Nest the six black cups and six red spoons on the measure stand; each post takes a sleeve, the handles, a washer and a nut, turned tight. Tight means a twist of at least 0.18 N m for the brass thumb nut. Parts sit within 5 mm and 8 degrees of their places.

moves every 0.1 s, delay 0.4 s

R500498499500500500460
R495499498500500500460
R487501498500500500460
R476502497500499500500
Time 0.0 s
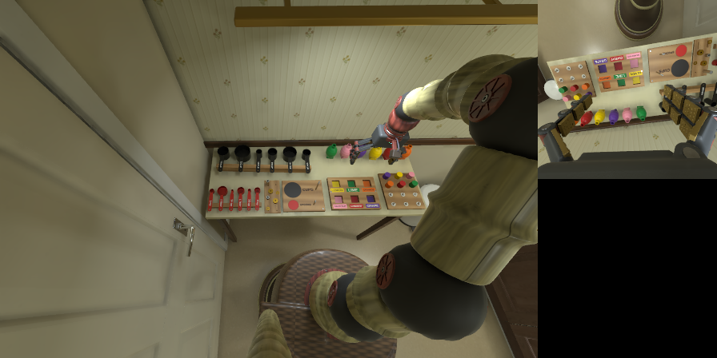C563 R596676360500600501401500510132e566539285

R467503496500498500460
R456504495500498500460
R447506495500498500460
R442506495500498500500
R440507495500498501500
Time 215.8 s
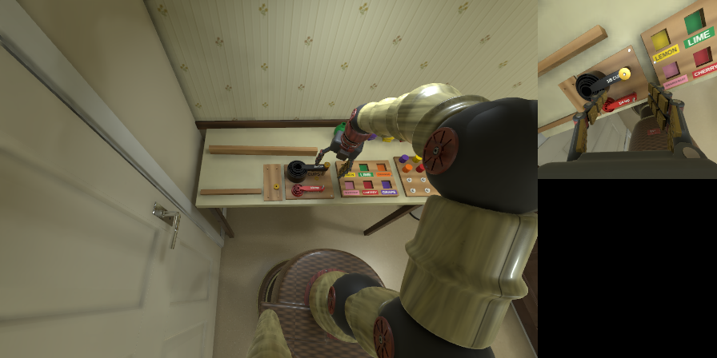C563 R558682357488599504591513460084e554544276

hold
hold
hold
hold
hold
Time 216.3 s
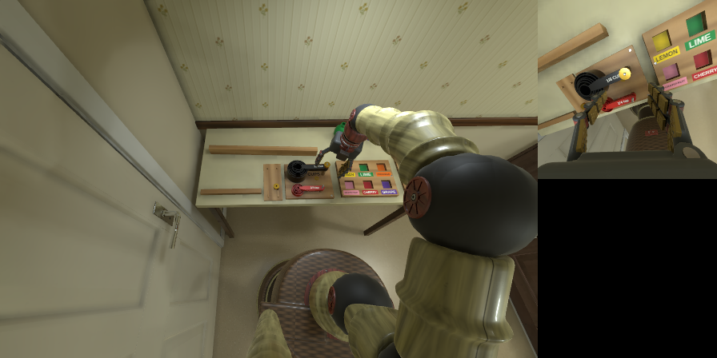C563 R558682357489599504592512464084e553555269

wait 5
R501499499498513500500
R501499499497528501500
R501499499496540501500
R501498499494548502500
R501498499494553502500
R502499499494554502500
R501499499494554501500
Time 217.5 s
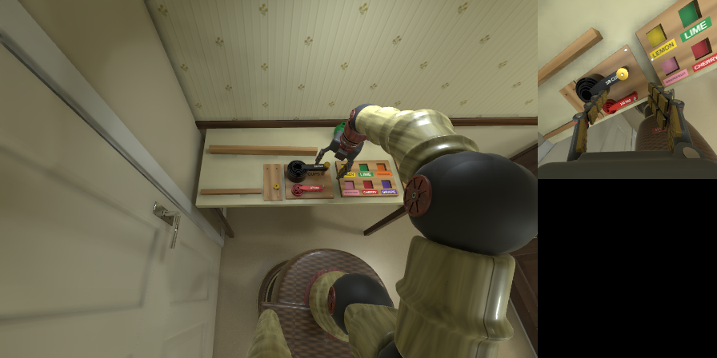C563 R558682357489599504584512446084e553555269

R501499498493554502500e501501505
R501498499493553502500
R501498499494553502500
R501498499494554501500
R501499499493554501500
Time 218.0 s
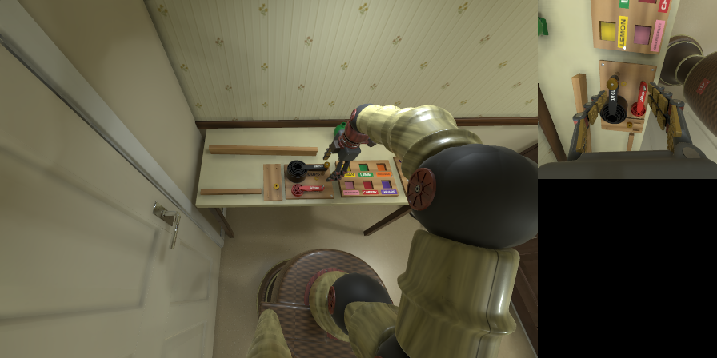C563 R559682357489599504505504400084e553553270

R501498499493554501500
R501499499493554502500
R501498499494553501500
R501498499494553501500
R501499499493554501500
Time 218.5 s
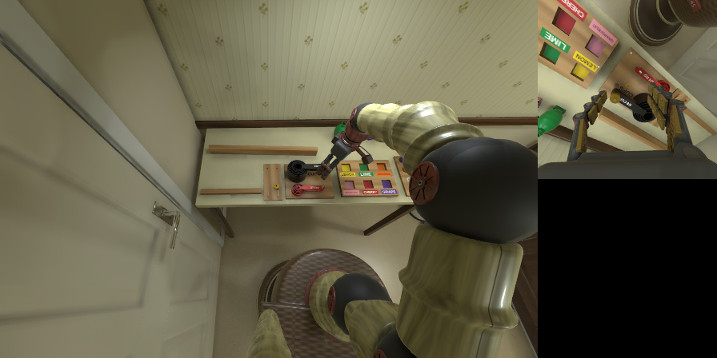C563 R559682357488599503420493441084e553552272

R501499499493554501500
R502498500493553501500
R501499499493553501500
R501498499494554501500
R501498499494554501500
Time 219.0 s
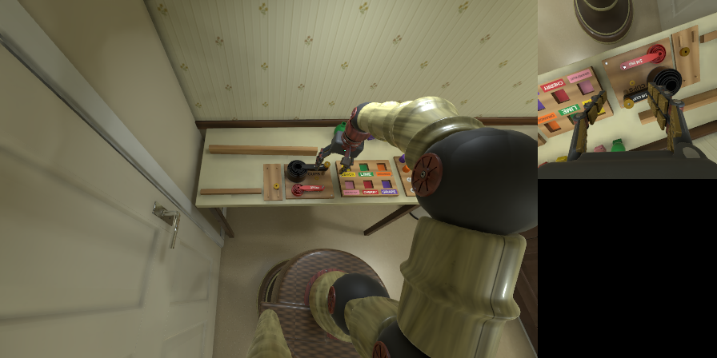C563 R559682357488599503404488526084e553550273

R501498498493554501500
R501499499493554501500
R501499499493553501500
R501498499493553500500
R501498499493554500500
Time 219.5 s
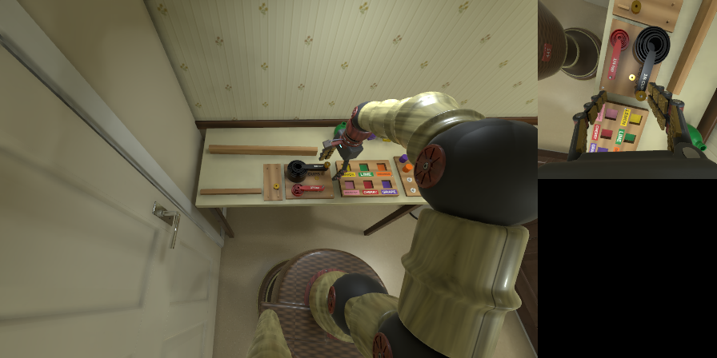C563 R559682358488599502479495598084e554549275

R501499499493554500500
R501499499493553501500
R501501499493551501500
R501512499494541500500
R501525499496528500500
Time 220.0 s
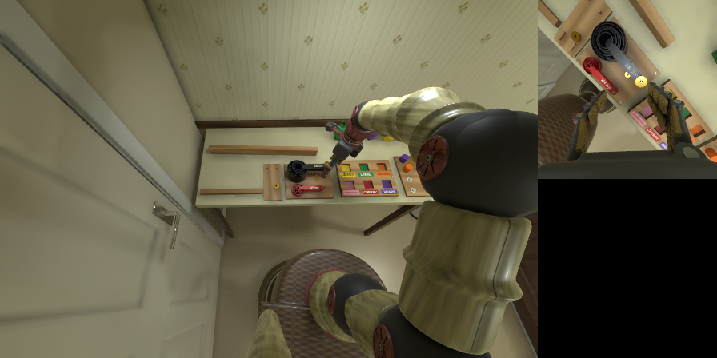C563 R559682358487599501570508571084e554548276

R501533499498514500500
R501533499
R500528498
R500522498
R501516498
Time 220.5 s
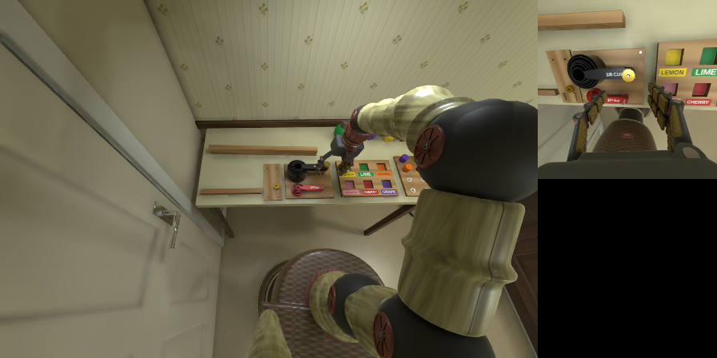C563 R560686358487599500599513502084e555549281

R501511498
R501505499501500500500
hold
hold
hold
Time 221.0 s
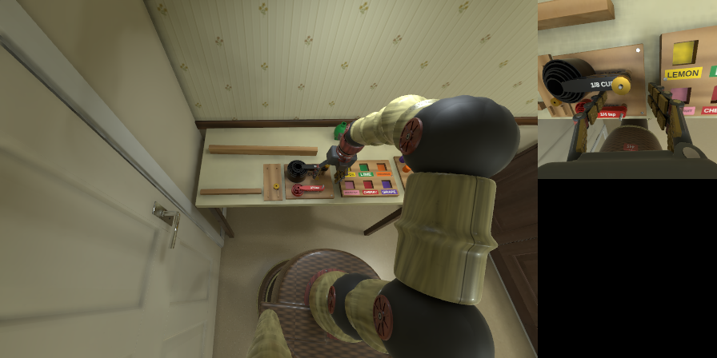C563 R560701357487599500599513494084e557555289

hold
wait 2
R501503502
R501507505
R501510506500499500500
R502510505
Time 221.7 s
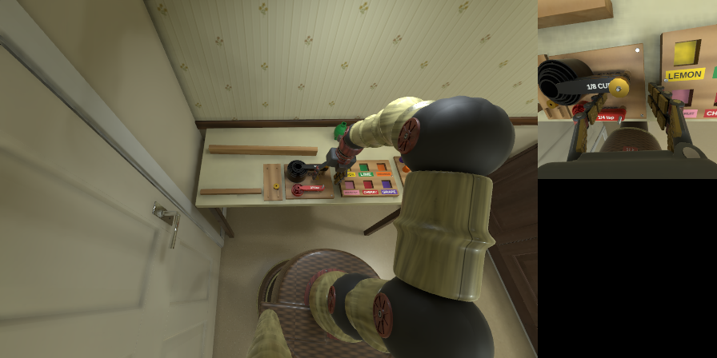C563 R560704357487599501599513494084e557556290

R502508501
R501505499
R500502498
hold
hold
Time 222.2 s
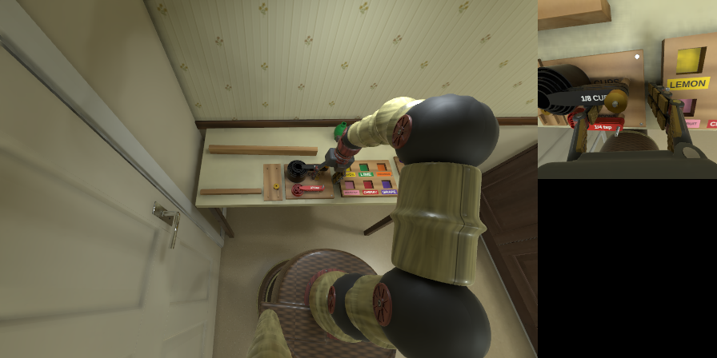C563 R560709360487599500599513495084e558559294

R501500499
R502500499500500500497
hold
R503500499
hold
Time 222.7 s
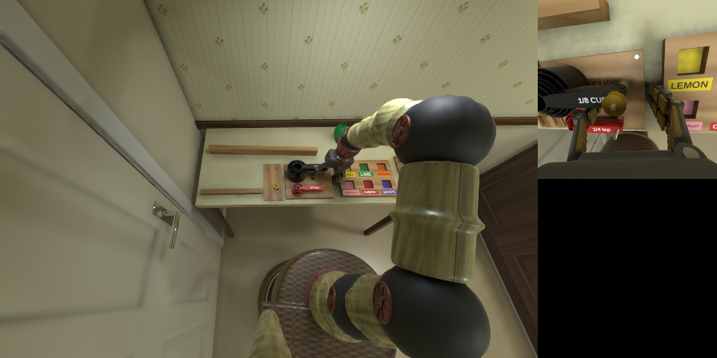C563 R560710360487599501599513495084e558560295

R504499499
R504499498500500499491
R504499498500500500490
R503500498
R504501498500500500496
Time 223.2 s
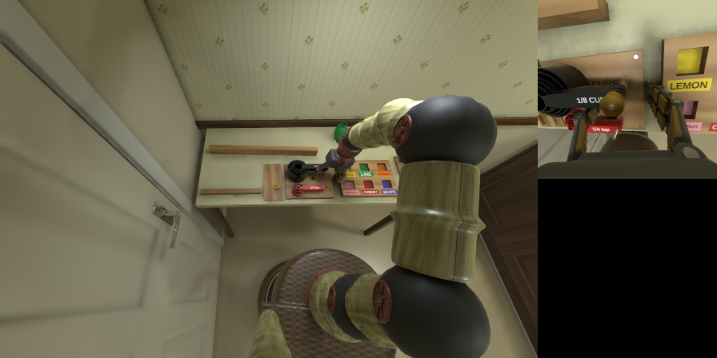C563 R561709360486599501599514495082e559560295

hold
R504500498499500500495
R504500499
R504501499500500500496
R503500499
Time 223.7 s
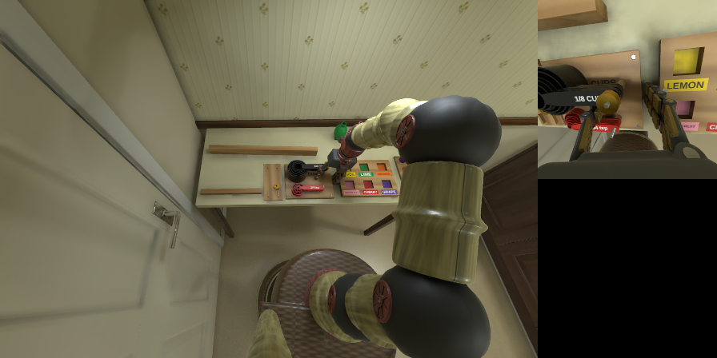C563 R562709360484599501599516495069e560560295

R503501498500501500496
R503500498
R504500498500500500495
R504500498
R504501498500500500496
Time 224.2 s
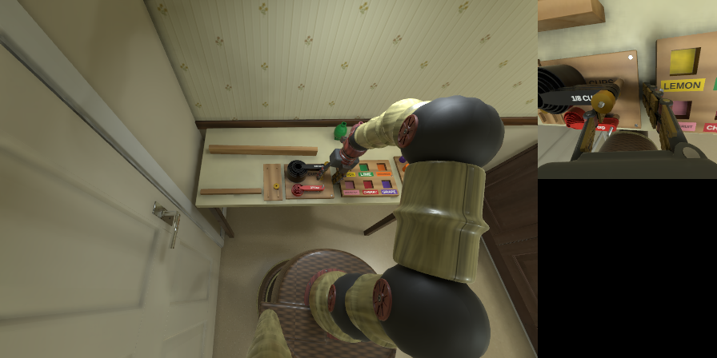C563 R563709360483598501598517495062e561560295

R503501499500500501500
R503501499500500501496
R503500499
R504500498499500499496
hold
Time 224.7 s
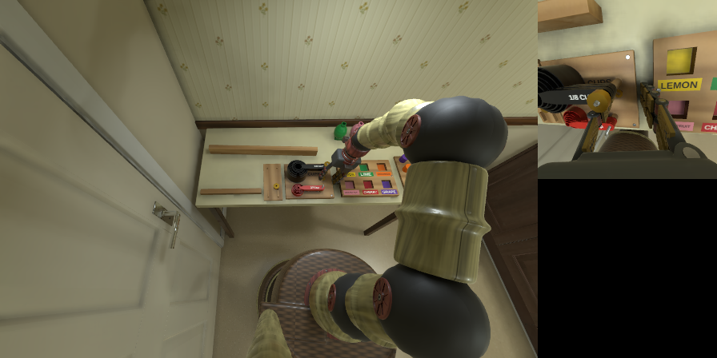C563 R565708360481598501598519495053e562560295

R503500498500500499496
R503500498
R504500498500500499495
R503500498
R503500498500500499496
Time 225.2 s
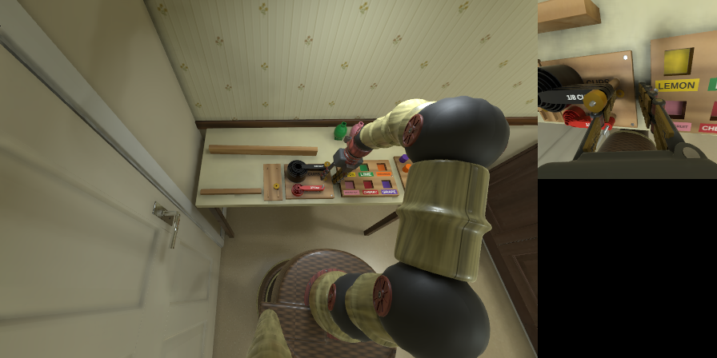C563 R566708360480598501598520495046e563560295

R503500498
R503501498500500500496
R503500499
R503500499500500499496
R503500499
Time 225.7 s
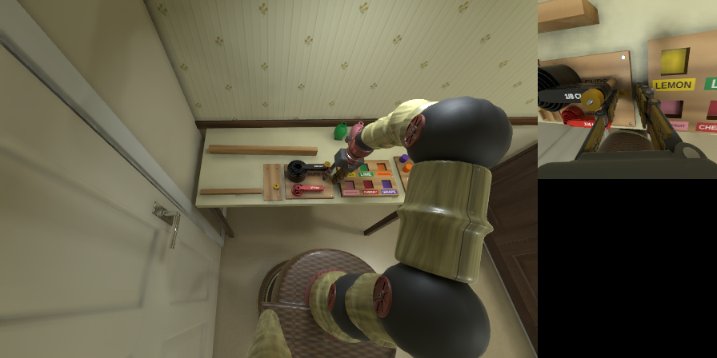C563 R567708360480598501598520495036e563560294

R503500498500500499496
Re498513493
R502500498
R503500499
R503500499
